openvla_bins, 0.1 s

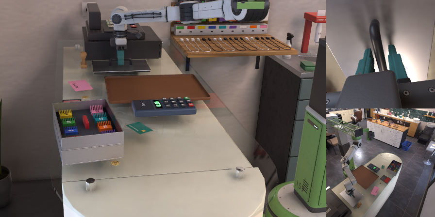R -206 -227 2168, -3 92 38, -19 -38 91, 28. Base. Camera 1660, 3 -92 -38

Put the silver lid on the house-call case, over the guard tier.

128 128 128 128 128 128 18 128 128 128
